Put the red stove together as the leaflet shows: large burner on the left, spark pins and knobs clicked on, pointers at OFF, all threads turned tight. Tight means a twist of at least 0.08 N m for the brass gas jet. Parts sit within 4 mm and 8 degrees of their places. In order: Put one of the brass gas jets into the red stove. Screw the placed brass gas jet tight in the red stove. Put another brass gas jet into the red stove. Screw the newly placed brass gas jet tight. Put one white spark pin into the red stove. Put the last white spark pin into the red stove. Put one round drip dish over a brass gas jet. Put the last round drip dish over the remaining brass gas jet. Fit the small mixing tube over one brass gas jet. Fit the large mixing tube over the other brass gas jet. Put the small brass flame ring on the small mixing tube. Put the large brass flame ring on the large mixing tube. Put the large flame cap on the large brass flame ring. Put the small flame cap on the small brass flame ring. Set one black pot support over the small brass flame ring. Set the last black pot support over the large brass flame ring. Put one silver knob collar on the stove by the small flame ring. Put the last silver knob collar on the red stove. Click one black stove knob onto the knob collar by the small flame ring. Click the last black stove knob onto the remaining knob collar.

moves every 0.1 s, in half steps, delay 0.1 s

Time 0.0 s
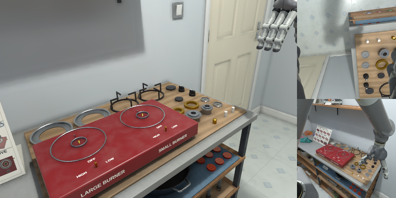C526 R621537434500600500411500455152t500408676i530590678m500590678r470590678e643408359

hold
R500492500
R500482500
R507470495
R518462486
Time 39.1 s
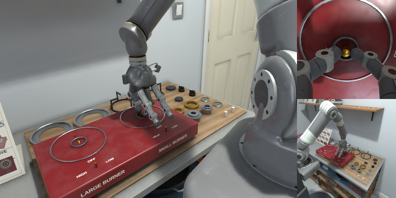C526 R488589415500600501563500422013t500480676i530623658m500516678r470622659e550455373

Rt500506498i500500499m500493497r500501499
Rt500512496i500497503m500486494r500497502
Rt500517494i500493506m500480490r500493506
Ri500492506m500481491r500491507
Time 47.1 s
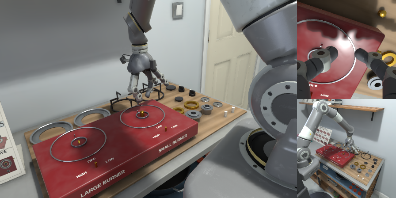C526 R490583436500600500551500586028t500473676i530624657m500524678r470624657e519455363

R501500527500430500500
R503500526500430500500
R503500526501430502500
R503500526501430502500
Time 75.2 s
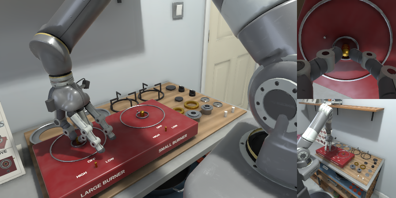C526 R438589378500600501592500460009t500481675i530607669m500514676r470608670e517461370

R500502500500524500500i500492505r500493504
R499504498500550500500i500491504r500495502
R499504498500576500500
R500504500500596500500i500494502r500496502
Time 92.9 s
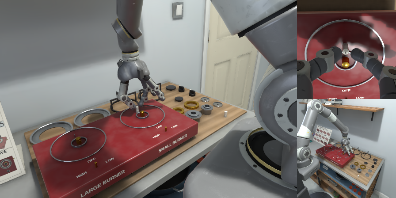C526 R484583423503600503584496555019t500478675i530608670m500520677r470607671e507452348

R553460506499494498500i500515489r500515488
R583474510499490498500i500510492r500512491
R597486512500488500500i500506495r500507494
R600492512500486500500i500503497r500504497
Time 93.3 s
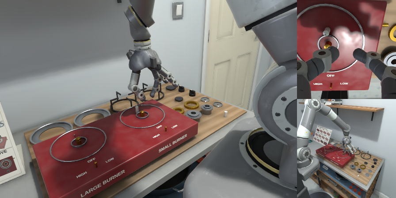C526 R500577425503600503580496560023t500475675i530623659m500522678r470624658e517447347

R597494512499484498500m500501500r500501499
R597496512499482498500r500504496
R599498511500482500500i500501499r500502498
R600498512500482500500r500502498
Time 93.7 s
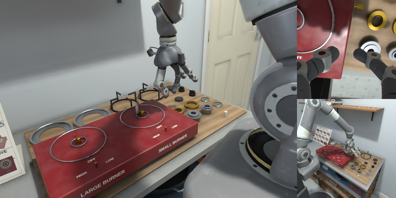C526 R522576427502600503571496571024t500475675i530624657m500522678r470623659e526444349

R599500511499482498500r500503497
R597504512501482497500
R597506512501482497500
R597508512500482500500
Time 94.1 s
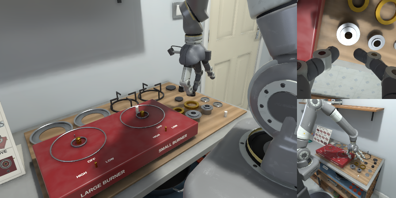C526 R544576430503600504560495580024t500475675i530624657m500522678r470622659e534443352

R597514512500484500500
R595520513501484497500
R590528511501486497500
R580534509500490500500
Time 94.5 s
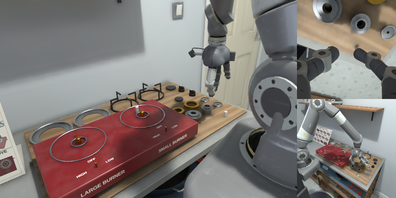C526 R565581433502600504549495587024t500475675i530624657m500522678r470622659e542446359

R565542506500494500500
R546546505502496499500
R527542504502496499500
R513536502
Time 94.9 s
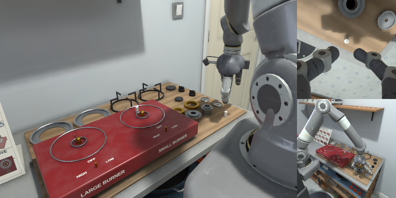C526 R575590434502600504545496589024t500475675i530624657m500522678r470622659e547451367

R504524500
R502512499
hold
R500502500
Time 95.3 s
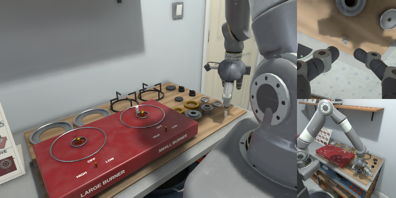C526 R576594434502600504545495589024t500475675i530624657m500522678r470622659e547452370

hold
hold
R500508500
R500520500
R500536500
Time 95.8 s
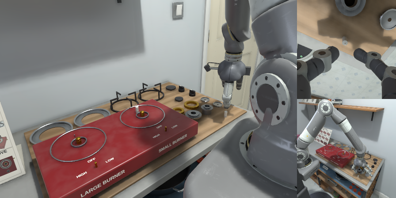C526 R576596434502600504546495589024t500475675i530624657m500522678r470622659e548453371

R501544502
R501540502
R500530500t500503500m500497500r500503498
R499518498t500502500i500500501m500496499r500502498
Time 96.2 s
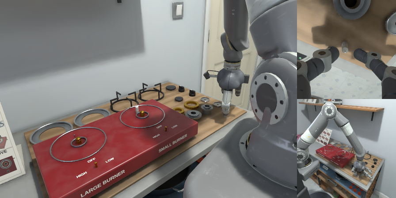C526 R576604434502600504545495589024t500475675i530624657m500522678r470622659e549458376

R501508497i500501500m500498500r500502498
R500502500t500502500i500499501m500496499r500500499
Rt500506498i500496503m500490497r500494505
R500500500t500501500i500500499m500499500r500501500
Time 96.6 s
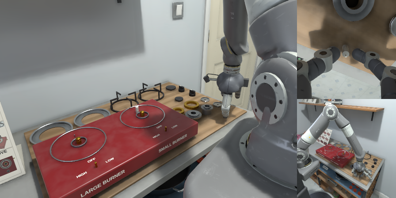C526 R576606434502600504545495589018t500478675i530624658m500519677r470623658e549458377

Rt500504499i500498502m500495499r500499501
Rt500502501i500503498m500500502r500504497
hold
Rt500498501m500503501
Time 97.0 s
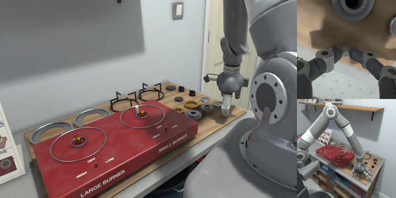C526 R576606434502600504546495589010t500481675i530624658m500515677r470624658e549458377

Rt500502499i500499501m500496498r500499501
Rt500506497i500495504m500489495r500494505
Rt500511496i500491507m500483493r500491508
Ri500492507r500492507
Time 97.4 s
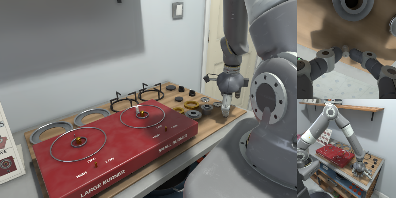C526 R576606434502600504546495589008t500482675i530621660m500513676r470622660e549458377

Ri500492506m500486495r500492506
Ri500492506r500492506
Ri500492505r500493505
Ri500492505r500497502
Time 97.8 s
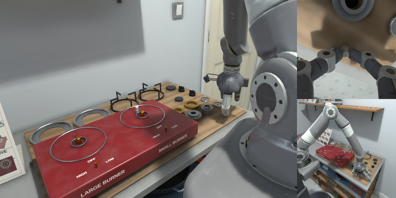C526 R576606434502600504546495589007t500482675i530612667m500512677r470610669e549458377

Ri500492505
R500492500i500492505
R500482500
R496466497
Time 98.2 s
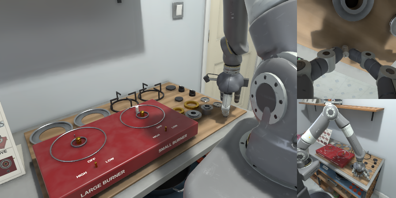C526 R576605434502600504546495589007t500482675i530602673m500512677r470605672e549457376

R489448497
R470434491
R449430482
R428440475
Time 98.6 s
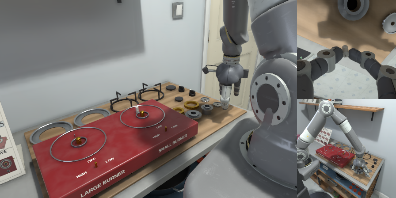C526 R572593433502600505546495589007t500482675i530600675m500512677r470605672e544449365

R412454472
R404468470
R401478467
R398484466
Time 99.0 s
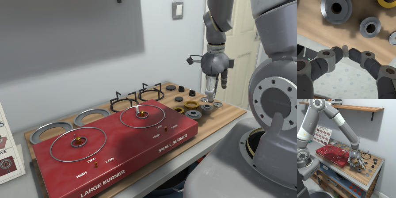C526 R552583426502600505546495589007t500482675i530600675m500512677r470605672e537443353

R396490467
R396496467
R396498467
R398498466
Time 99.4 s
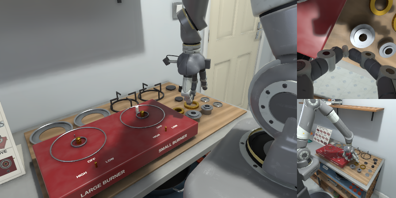C526 R529581419503600505546495589007t500482675i530600675m500512677r470605672e530441345

R398500466
R398500466
R398500466
R395500465
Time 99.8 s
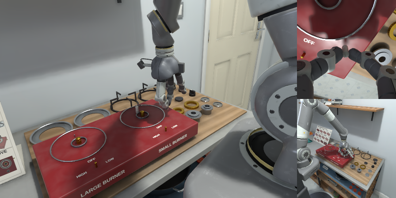C526 R506581411503600505546495589007t500482675i530600675m500512677r470605672e523442341

R396500467
R398500466
R398500466
R398500466
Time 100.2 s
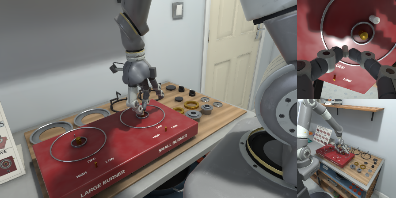C526 R483581403503600504546495589007t500482675i530600675m500512677r470605672e515444337

R398502466
R396500467
R398500466
R401502467
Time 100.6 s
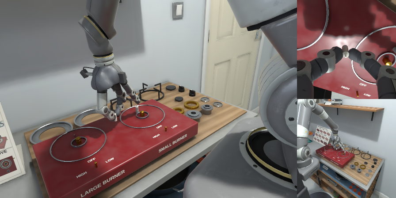C526 R460581396503600504546495589007t500482675i530600675m500512677r470605672e504448335

R406502469
R418500474
R430500479
R445502482
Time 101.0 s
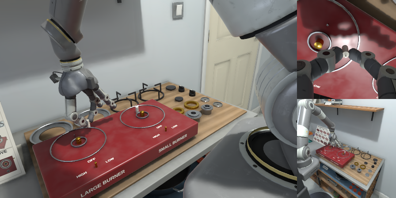C526 R440581389503600504546495589007t500482675i530600675m500512677r470605672e495454333

R458504486
R475502491
R486502496
hold
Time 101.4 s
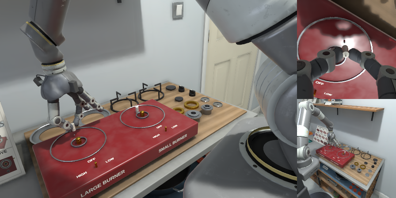C526 R432582387502600504546495589007t500482675i530600675m500512677r470605672e492456332

hold
hold
hold
hold
R501504502
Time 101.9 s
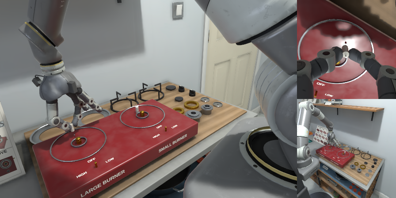C526 R432582386502600504546495589007t500482675i530600675m500512677r470605672e492456332

R501510502502500499500
R501516502
R501518502503500501500
R501516502
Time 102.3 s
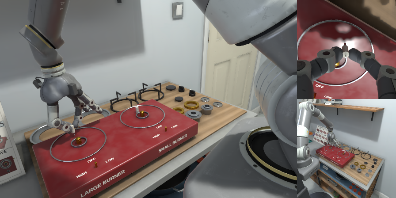C526 R432585387503600505545494589007t500482675i530600675m500512677r470605672e491457332

R500512500
R500510500
R500508500
hold
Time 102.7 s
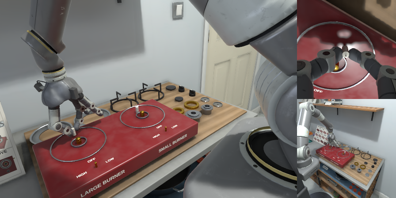C526 R432587387502600506546494589006t500483675i530600675m500512677r470605672e490458332

hold
R502508499t500512496m500482492
R502514499
R500516500m500481491
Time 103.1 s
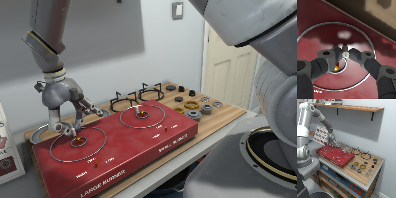C526 R432588387502600506546494589006t500483675i530600675m500512677r470605672e490458332

R501518502
R501518502
hold
hold
